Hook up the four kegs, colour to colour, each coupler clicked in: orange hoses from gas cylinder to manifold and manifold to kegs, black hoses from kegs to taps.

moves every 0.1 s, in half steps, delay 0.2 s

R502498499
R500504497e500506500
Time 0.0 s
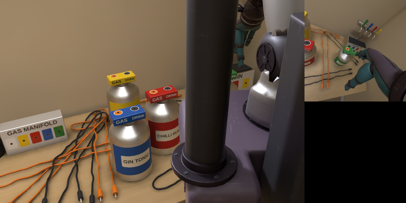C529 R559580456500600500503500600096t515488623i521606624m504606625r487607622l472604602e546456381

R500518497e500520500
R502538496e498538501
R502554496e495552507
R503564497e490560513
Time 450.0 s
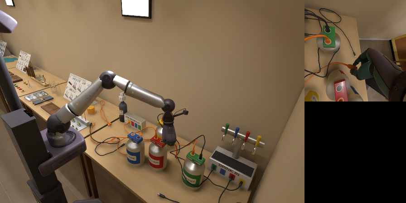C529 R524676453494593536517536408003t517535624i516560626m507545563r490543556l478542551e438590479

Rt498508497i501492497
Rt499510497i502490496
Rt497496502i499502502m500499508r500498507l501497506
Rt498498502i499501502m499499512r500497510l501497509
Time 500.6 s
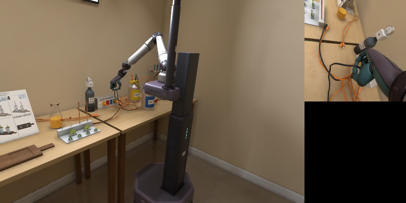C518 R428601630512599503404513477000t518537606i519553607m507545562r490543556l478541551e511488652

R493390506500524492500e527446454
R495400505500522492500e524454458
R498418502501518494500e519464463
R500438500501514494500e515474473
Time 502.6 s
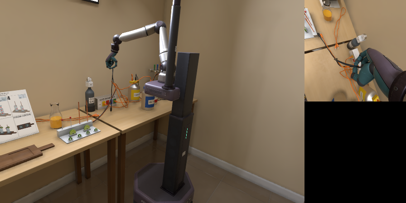C518 R423553626538592498408538506000t517537606i519553607m507545562r490543556l478541551e514469632

R489354457508500498500
R493354455511498506500
R495356454516494509500
R499366457517492513500
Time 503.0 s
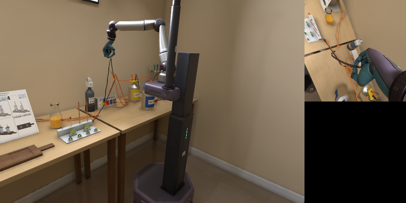C518 R420530619543590499410542508000t517537606i519553607m507545562r490543556l478541551e512466625

R501382463517490515500e518478458
R502408471515492515500e520482467
R504432479511492514500e518488476
R504460489
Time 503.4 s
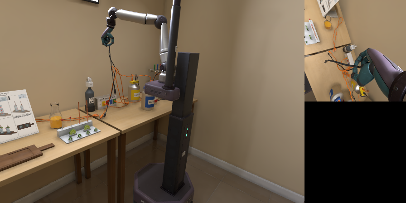C518 R419509613536593509407535508000t517537606i519553607m507545562r490543556l478541551e514461616

R503480495503498505500
hold
R504496499
hold
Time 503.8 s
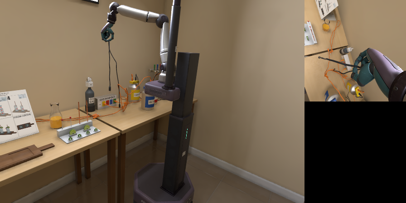C518 R419502611531594514405530507000t517537606i519553607m507545562r490543556l478541551e516460613

hold
hold
hold
R506498501
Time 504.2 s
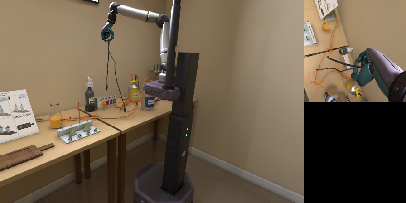C518 R419502611530594514405530507000t517537606i519553607m507545562r490543556l478541551e517459613

hold
R506498501
hold
hold
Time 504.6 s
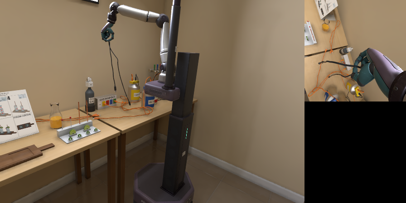C518 R419502611530594514405530507000t517537606i519553607m507545562r490543556l478541551e517459612

hold
hold
hold
hold
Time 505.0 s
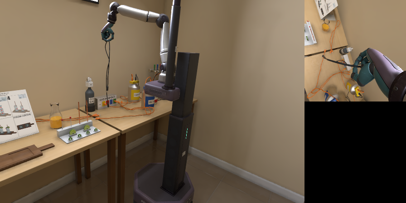C518 R419502611530594514405530507000t517537606i519553607m507545562r490543556l478541551e517459612

hold
hold
hold
hold
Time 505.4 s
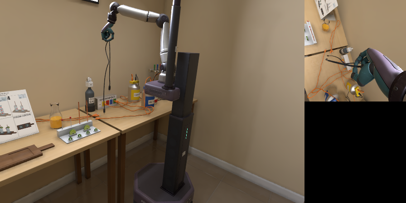C518 R419502611530594514405530507000t517537606i519553607m507545562r490543556l478541551e517459612

hold
hold
hold
hold
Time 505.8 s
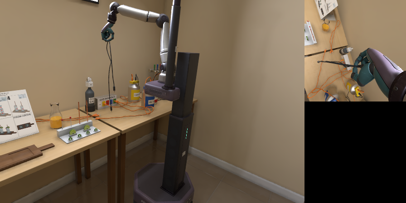C518 R419502611530594514405530507000t517537606i519553607m507545562r490543556l478541551e517459612

hold
hold
hold
hold
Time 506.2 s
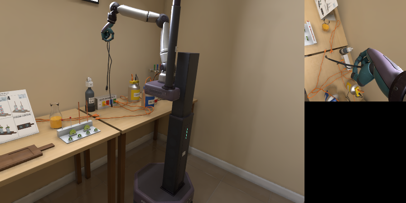C518 R419502611530594514405530507000t517537606i519553607m507545562r490543556l478541551e517459612

hold
hold
hold
hold
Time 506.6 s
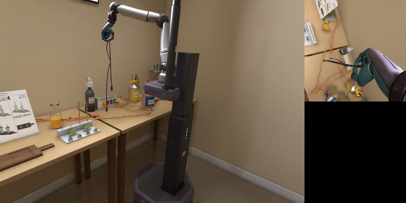C518 R419502611530594514405530507000t517537606i519553607m507545562r490543556l478541551e517459612

hold
hold
hold
hold
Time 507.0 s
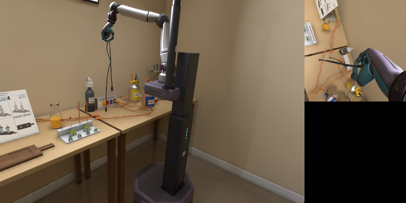C518 R419502611530594514405530507000t517537606i519553607m507545562r490543556l478541551e517459612

hold
hold
hold
hold
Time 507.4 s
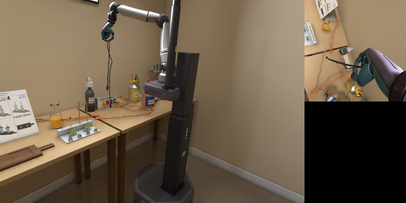C518 R419502611530594514405530507000t517537606i519553607m507545562r490543556l478541551e517459612

hold
hold
hold
hold
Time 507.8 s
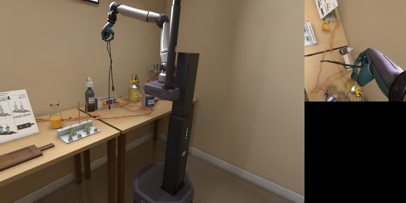C518 R419502611530594514405530507000t517537606i519553607m507545562r490543556l478541551e517459612

hold
hold
hold
hold
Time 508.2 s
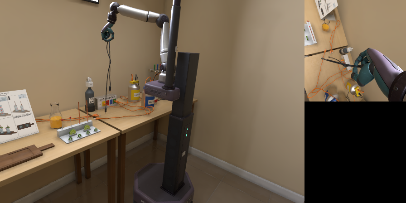C518 R419502611530594514405530507000t517537606i519553607m507545562r490543556l478541551e517459612

hold
hold
hold
hold
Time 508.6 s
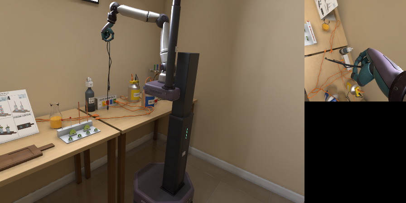C518 R419502611530594514405530507000t517537606i519553607m507545562r490543556l478541551e517459612

hold
hold
hold
hold
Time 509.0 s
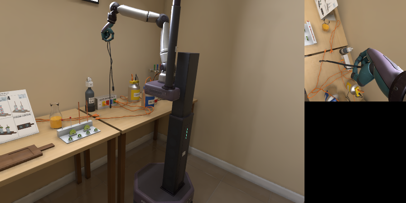C518 R419502611530594514405530507000t517537606i519553607m507545562r490543556l478541551e517459612

hold
hold
hold
hold
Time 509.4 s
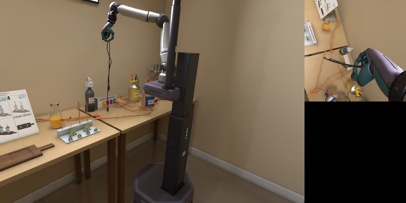C518 R419502611530594514405530507000t517537606i519553607m507545562r490543556l478541551e517459612

hold
hold
hold
hold
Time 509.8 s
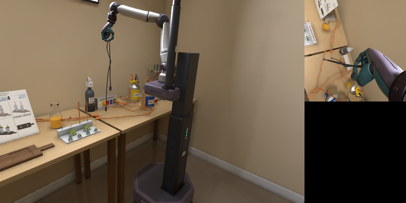C518 R419502611530594514405530507000t517537606i519553607m507545562r490543556l478541551e517459612

hold
hold
hold
hold
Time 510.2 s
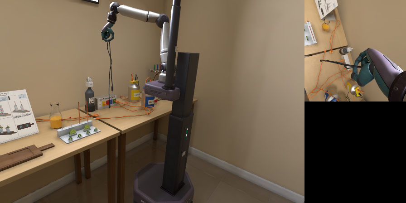C518 R419502611530594514405530507000t517537606i519553607m507545562r490543556l478541551e517459612

hold
hold
hold
hold
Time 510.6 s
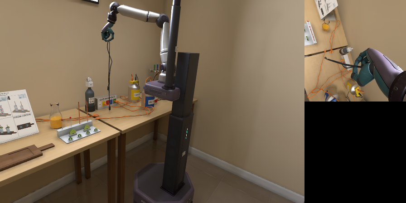C518 R419502611530594514405530507000t517537606i519553607m507545562r490543556l478541551e517459612

hold
hold
hold
hold
